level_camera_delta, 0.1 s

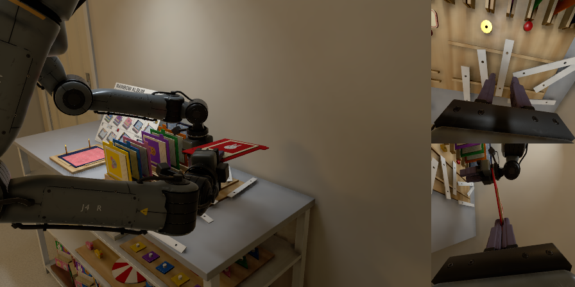R 1 315 775, 25 4 97, -5 -100 5, 5. L -62 481 1050, 0 100 0, 70 0 71, 34. Base. Camera 555, 0 34 94, 100 1 0

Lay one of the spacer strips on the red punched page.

R500500500500500500495 L501518500500500500503
